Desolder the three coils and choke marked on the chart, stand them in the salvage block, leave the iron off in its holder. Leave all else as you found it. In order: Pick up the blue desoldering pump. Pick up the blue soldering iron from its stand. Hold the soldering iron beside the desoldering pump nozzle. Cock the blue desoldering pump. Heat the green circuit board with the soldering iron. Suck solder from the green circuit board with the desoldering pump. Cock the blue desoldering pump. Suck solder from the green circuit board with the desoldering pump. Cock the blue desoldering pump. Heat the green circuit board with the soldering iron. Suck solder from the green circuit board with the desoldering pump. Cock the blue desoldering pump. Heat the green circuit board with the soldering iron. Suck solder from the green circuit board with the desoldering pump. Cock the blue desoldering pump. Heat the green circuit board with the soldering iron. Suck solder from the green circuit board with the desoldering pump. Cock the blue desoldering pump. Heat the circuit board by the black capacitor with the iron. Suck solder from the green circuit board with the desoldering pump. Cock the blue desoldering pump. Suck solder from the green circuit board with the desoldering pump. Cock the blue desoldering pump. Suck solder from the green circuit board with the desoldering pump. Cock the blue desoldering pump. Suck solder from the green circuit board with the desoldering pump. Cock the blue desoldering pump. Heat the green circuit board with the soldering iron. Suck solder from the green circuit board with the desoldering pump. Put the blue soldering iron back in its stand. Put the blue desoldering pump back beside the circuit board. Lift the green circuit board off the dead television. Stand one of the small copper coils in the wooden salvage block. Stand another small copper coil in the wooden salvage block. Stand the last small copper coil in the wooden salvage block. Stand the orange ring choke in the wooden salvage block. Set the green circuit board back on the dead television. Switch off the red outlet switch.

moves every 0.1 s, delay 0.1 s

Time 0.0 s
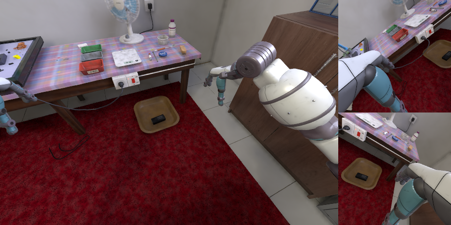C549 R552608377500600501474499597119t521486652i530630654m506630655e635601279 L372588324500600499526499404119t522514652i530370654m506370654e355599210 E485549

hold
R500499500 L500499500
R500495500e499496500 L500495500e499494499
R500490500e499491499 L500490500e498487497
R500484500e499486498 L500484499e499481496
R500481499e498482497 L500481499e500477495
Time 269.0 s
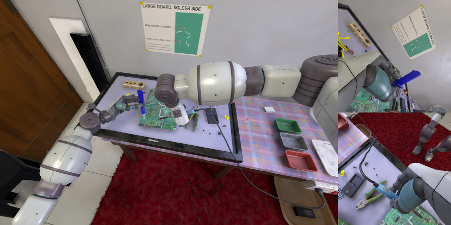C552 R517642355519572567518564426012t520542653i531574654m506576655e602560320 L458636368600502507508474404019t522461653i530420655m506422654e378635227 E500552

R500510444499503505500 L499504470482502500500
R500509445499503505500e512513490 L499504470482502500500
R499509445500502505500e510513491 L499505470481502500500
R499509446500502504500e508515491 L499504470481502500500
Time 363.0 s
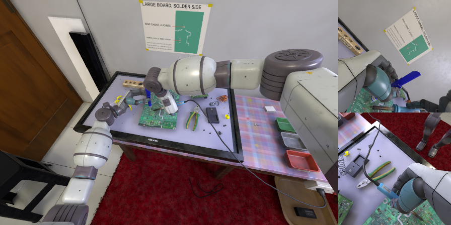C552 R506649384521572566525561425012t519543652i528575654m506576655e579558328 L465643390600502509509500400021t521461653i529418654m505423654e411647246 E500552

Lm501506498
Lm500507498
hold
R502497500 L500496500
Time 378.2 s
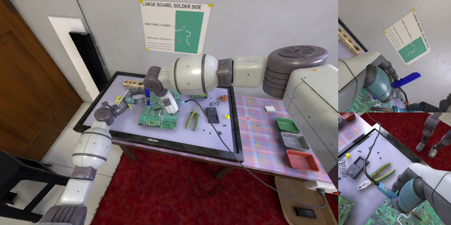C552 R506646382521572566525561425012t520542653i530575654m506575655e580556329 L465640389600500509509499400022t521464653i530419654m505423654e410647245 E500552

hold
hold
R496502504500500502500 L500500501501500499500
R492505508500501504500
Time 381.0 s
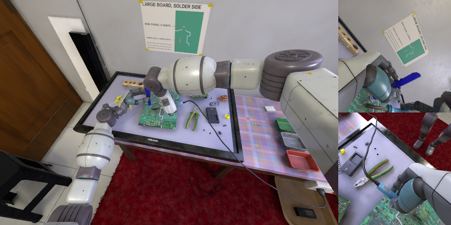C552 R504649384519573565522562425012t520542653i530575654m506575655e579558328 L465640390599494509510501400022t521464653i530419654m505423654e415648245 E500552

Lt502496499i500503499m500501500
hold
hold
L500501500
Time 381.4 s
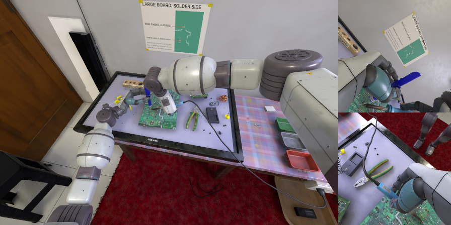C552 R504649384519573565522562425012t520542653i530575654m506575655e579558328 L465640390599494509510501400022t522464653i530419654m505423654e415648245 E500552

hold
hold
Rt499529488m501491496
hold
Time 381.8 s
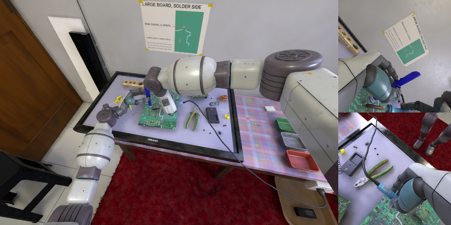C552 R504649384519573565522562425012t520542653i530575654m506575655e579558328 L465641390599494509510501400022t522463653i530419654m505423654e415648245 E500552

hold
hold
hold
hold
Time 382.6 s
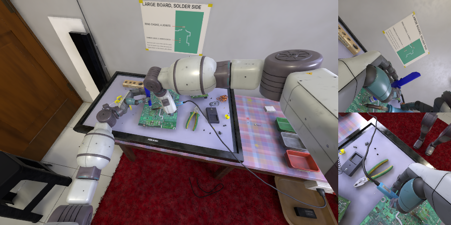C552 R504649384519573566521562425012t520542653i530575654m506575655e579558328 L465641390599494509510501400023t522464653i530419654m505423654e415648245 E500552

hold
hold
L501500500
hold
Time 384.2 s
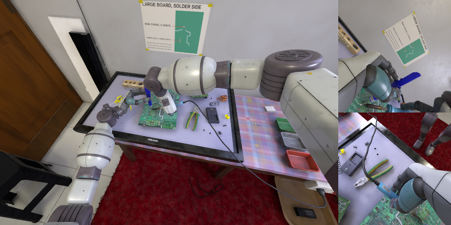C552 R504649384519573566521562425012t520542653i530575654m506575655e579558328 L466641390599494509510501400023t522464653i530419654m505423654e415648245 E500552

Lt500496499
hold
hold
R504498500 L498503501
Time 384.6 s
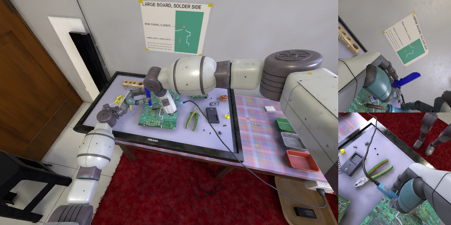C552 R504649384519573566521562425012t520542653i530575654m506575655e579558328 L466641390599494509510501400022t521464653i530419654m505423654e415648245 E500552

R507497500 L497505501
R507497500
L500502500
hold
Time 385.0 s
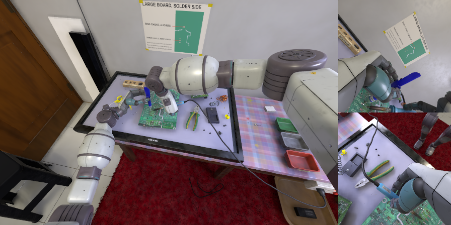C552 R506648384519573565522562425012t519542653i530575654m506576655e581558328 L465642390599494510510501400022t521464653i530419654m505423654e415648246 E500552

R500500500
hold
L499500500t500492498i500505499m501502499
L499500501t501487496i499508498m501504498
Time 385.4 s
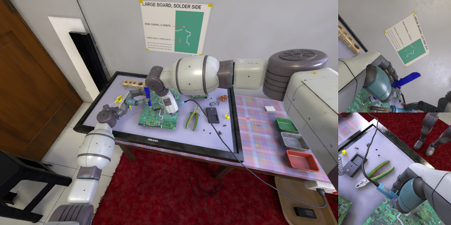C552 R506648384519573565522562425012t519542653i530575654m506576655e581558328 L465643390599494509510501400022t521464653i530419654m506423654e415648246 E500552

Lt501485496i499509498m500505499
Lm500505499
L500500500
Li500509498
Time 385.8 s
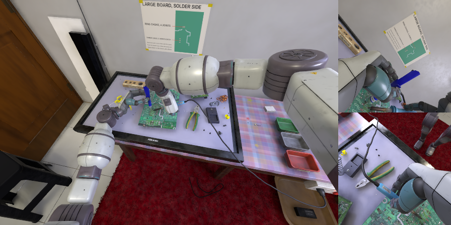C552 R506648384519573565522562424012t519542653i530575654m506576655e581558328 L465643390599494509510501400019t522461653i529420654m506423655e415648246 E500552

hold
R501499500i499480492 L500499500
R504495499 L500492500
R507490498 L500485500
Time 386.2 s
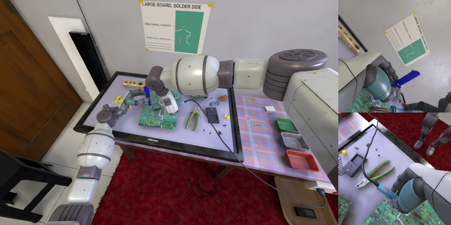C552 R506648384519573565522562424012t519542653i530575654m506576655e582557328 L465642390599494509510501400019t522461653i529421654m506423655e415648246 E500552

R509487497e510489499 L500481500
R509488497 L500483499
R506492498 L499489500
L499496500
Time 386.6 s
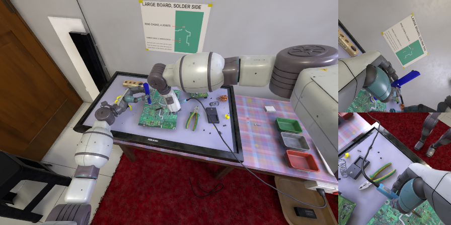C552 R510644383519573566522562425012t518542652i530575654m506577655e585554327 L465636390599494510510501400019t522461653i529421654m506423655e412647246 E500552

hold
hold
R514488490 L492495490498501500500
R526478478 L486491479496501500500
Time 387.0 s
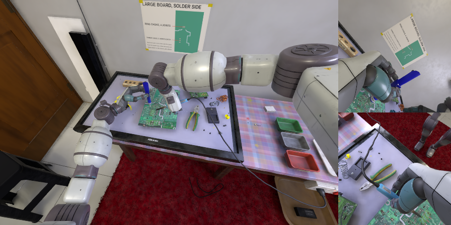C552 R510643382519573565522562424012t518542652i530575654m506577655e587553327 L465635390599494509509501400019t521461653i529421654m506423655e411647245 E500552

R526480465501501501500 L485492470492501500500e467496471
R514492455501502503500 L492497467487501499500
R505503448500502503500e524503489 L495503467484501499500
R500507446499503504500e518504491 L497505467483502499500
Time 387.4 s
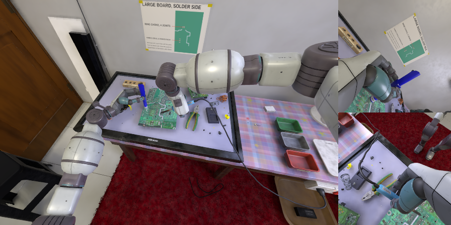C552 R518638368518573566519563425012t517543652i530574654m506577655e601551322 L460633379599495509508487401019t522461653i530421654m506423655e397645233 E500552

R498509444499503504500t503529489 L498504467482502500500
R499510443500503504500 L498504466482502500500
R499509443500502504500 L498503467482502500500
R499509444500502504500 L498505466482502500500
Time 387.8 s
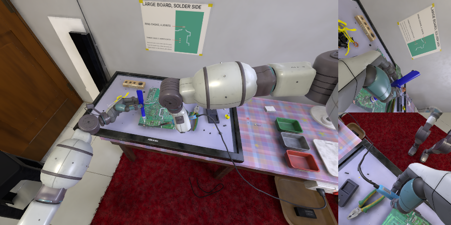C552 R518641345516573566513565425013t517542652i530574654m506577655e607555318 L459635365600497509507463407019t522461653i530421654m506423655e382638222 E500552

R498509445500503504500t504529489i499482493e508514493 L498504467483502500500
R498510444500503504500e505516493 L498505467483503500500
R498509444500503504500e504515494 L498504467482503499500
R499509444499502504500 L499505467482502500500
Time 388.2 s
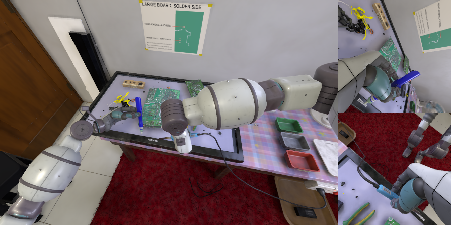C552 R517645323515574566506566425013t517542652i529574654m506577655e609562315 L458637351600498507505441419019t521461653i530421654m506423655e370630215 E500552

R498510445499502504500 L501508468482502500500
R496512448499503504500t505529488 L502510470482503500500
R490518454500503503500 L504514471482503499500
R483525462500502503500 L507517472483502500500
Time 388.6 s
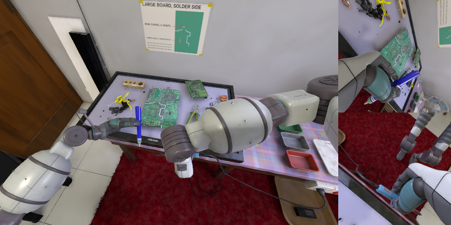C552 R516650301513575565500566424013t517542652i529574654m506577655e608572313 L458640339600499506503423437019t522461653i530421654m506423655e363624210 E500552

R476533470500502503500 L510523472483502500500
R471538475500502503500 L512525473482502500500
R468541478500502504500 L513527474482502500500
R468541479500501504500 L514527475482503500500
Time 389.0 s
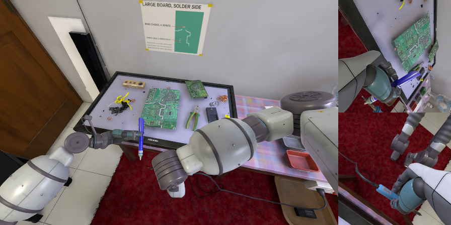C552 R506664290512575565495566425013t517543652i529574654m506577655e596587313 L462649327600499504501410457019t522461653i530421654m506423655e361622208 E500552

R469541479500501504500e470534493 L514528475482502500500
R470541480500501503500e470533492 L515528476482502500500
R474542484499501503500t506529489e475530490 L515528477484502500500
R479544489e482527488 L516527480487502500500
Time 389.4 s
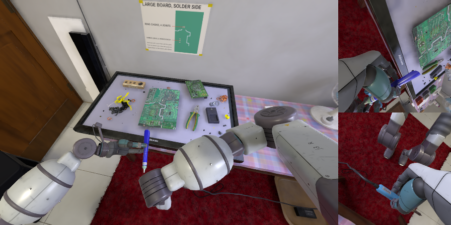C552 R493681281511575565491566425013t517542652i529574654m506577655e584601309 L468661317600499502500402481019t522461653i530421654m506423655e362623208 E500552

R486545496500500502500e487522488 L518524484491501500500
R491543500e491518489 L519523488494501501500
R496528510e498507496 L518522491497501501500
R499511520 L517520494
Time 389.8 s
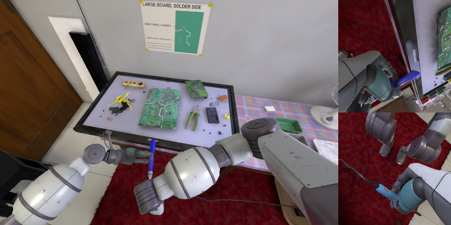C552 R488698280510575565489566426013t518542652i529574654m506577655e579609305 L475671311600500500500400493019t522461653i530421654m506423655e366627208 E500552

R501501528 L512518497
R501499528 L506515499
R501499520 L502509500
hold
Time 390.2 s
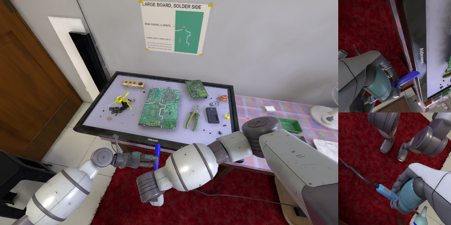C552 R488699290510575565489566425013t518542652i529574654m506577655e581605308 L480677310600499500499400493019t522461653i530421654m506423655e370630208 E500552

hold
L500500500
Lt500488497m500506497
R500500504 L500501501499500501500
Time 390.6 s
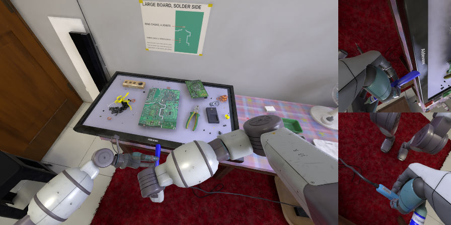C552 R488699291510575565489566425013t518542652i529574654m506577655e581605308 L480678310600500500500400493019t521461653i530421654m506423655e370630208 E500552

R500500512t507529489 L499501503499500502500
R500500518 L498501505499500503500
R501500519 L499500506499500504500
R501500515 L500499507499500503500
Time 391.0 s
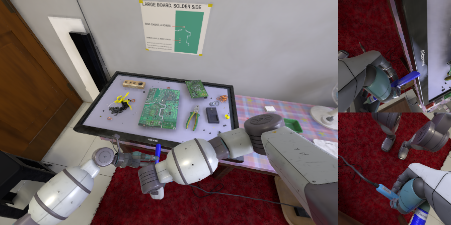C552 R488699296510575565489566425013t519542652i529574654m506576655e582603309 L479678311600503500503400494019t521462653i529421654m506424654e370630210 E500552

R500500513 L501499507
R500500513 L501499508
R500500516 L500499511
R501500520 L501498514
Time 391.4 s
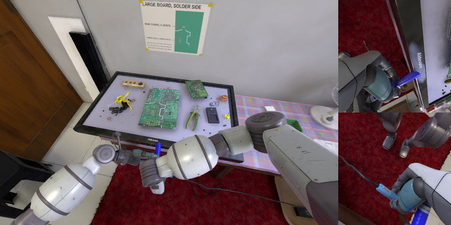C552 R488699301509575566490566426013t519542653i529574654m506576655e582601310 L479678314600505500505400495019t521462653i530421654m506423654e370630214 E500552

R501500522 L501498516
R501500522 L501498516
R501501522e501491506 L501498515
R501502521e501491505 L500499513
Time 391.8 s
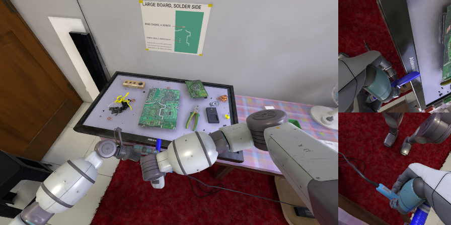C552 R488699307509574567490568427013t519542653i529574654m506576655e582599311 L480678320600505500505400495019t521461653i530420655m505423654e372632218 E500552

R501501519 L500499511
R502501516m500488495 L500499507
R502502513
R502502511
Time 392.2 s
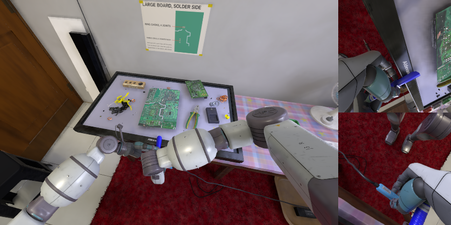C552 R488699311509573568490569428012t519542653i529574654m506576655e582598312 L480678324600505500505400495019t521460653i530420655m505422655e373632221 E500552

hold
hold
hold
hold
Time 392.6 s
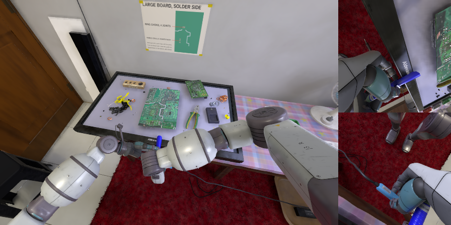C552 R488699312508572569491569429012t519542653i529575654m506576655e582598312 L480678324600505500505400495019t521460653i530420655m505422655e373632221 E500552

Lt501490498i500510497
L500501501499501499500t501495499i500505499m500504499
L500502501497502497500t500500499i499500500m500501500
L500502501496502496500t500501500i500499500m500499500
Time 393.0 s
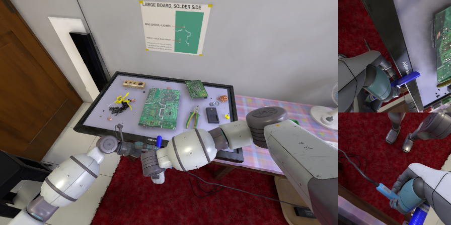C552 R488699312508572569491569429012t519542653i529575654m506576655e582598312 L480678324600504499504400495020t521461653i530420655m505422655e374633222 E500552

L501503500497502496500
L501502500498502498500t501500500i500500499m500499500
R502501510 Lt500501500m500498500
Lt500502500i500498500m500497500
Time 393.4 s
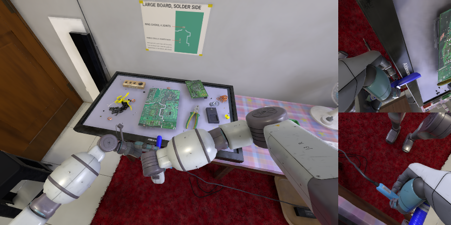C552 R488699312508572569491570429012t519542653i529575654m506576655e582598312 L480678324600500496500400499024t521463653i530417655m505420655e375633223 E500552

Lt500502499
hold
Lt500501500i500501500m500499500
Lt500501501i500502500
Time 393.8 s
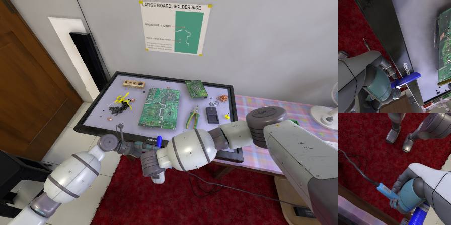C552 R488699312508572569491570429012t519542653i529575654m506576655e582598312 L480678324600500496500400499028t521465652i530415655m505418655e375633223 E500552

L500502501t501501501
hold
L500502501
hold
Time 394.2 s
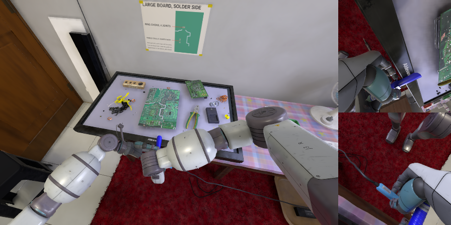C552 R488699312508572569491570429012t519542653i529575654m506576655e582598312 L480679324600500496500400499029t521466653i530417655m505417655e375633223 E500552

hold
hold
L500500501t500497500i500504500m501505500
Lt500495500i500505500m501506500
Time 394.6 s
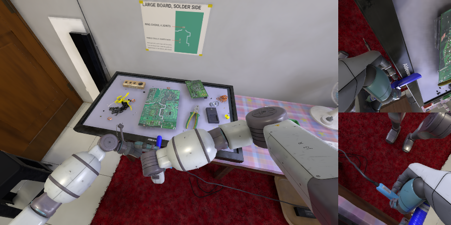C552 R488699312508572569491570429012t519542653i529575654m506576655e582598312 L480679324600500496500400499029t521466653i530417655m505417655e375633223 E500552

L499500501t500495500i500506500m500506500
Lt500501500i500500499m500506500
Lt500498499i500503499m500501499
Lt500494499i500506499m500502499
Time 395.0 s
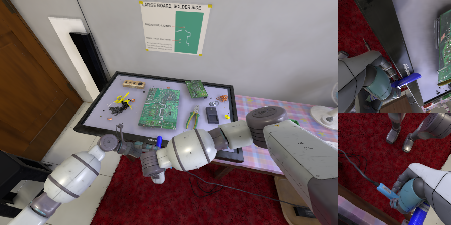C552 R488699312508572569491570429012t519542653i529575654m506576655e582598312 L480679324600500496500400499024t521465654i530419655m506423656e375633223 E500552

Lm500501499
Lm500502499
Li500504499
L500500501
